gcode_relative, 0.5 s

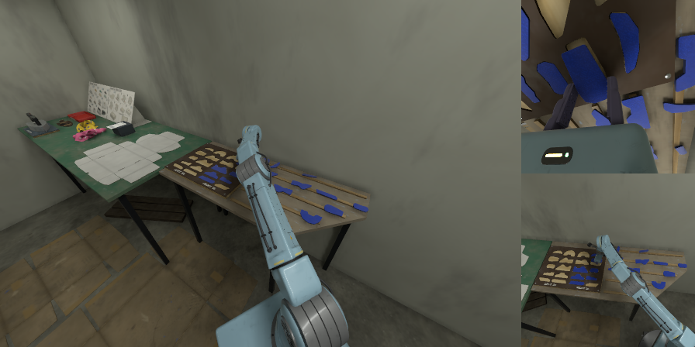R 790 -147 59, 23 9 -97, 41 -91 2, 45. Head -26 38. Camera 18 147 619, 71 -35 -62, -44 -90 0

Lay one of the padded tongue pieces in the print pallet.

G91 G1 X3.0 Y6.0 Z-3.8 A0.0 B0.0 C0.0 S42.2
